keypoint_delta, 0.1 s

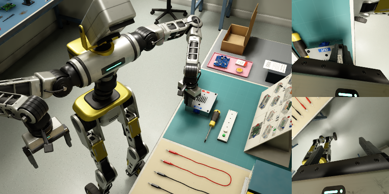R -318 806 553, 0 100 0, -76 0 -65, 110. L 187 1098 1048, 1 100 0, -65 0 76, 14. Base. Camera 2005, -2 71 70, 100 2 0

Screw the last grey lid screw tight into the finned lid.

L500500500490500485510500514 B500500500
